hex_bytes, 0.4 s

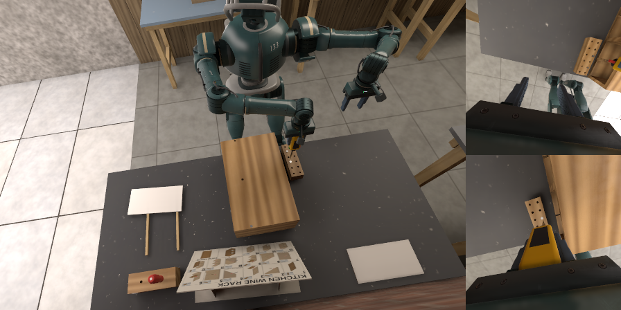R 190 873 534, 0 100 0, -99 0 -11, 42. L 417 792 638, -2 100 -1, -99 -2 -14, 58. Base. Camera 1105, -7 87 48, 100 8 0

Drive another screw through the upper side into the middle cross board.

7ED7FE83A7FD7FE7E2B528008008008008008007897FC800800
